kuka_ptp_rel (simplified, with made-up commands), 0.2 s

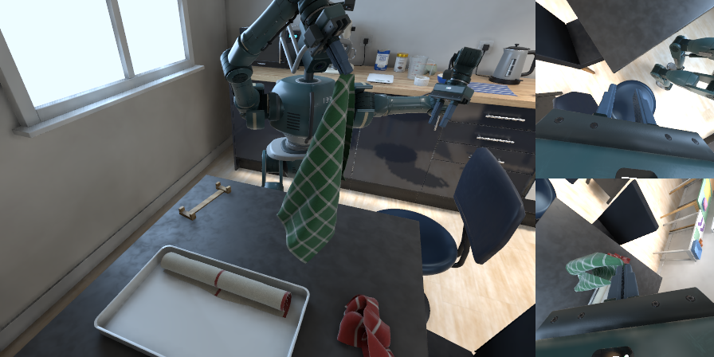R joints 131 10 -77 49 -74 88 -66, 538 -7 553, 50 44 -74, 72 27 64, 2. L joints 130 93 -83 111 -60 110 -38, 309 396 333, 28 -33 -90, -92 -37 -15, 30. Torso joints 273. Base. Camera 1222 -206 705, -84 3 -54, 4 100 0

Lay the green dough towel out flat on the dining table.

R: PTP_REL {A1 0.08, A2 -0.12, A3 -0.01, A4 -0.02, A5 -0.01, A6 0.02, A7 0.08}
R: GRIP(0.0)
L: PTP_REL {A1 0.02, A2 0.15, A3 0.01, A4 -0.02, A5 0.00, A6 0.04, A7 -0.13}
SET_base({forward 1.0, left 0.8, turn_left -0.46})
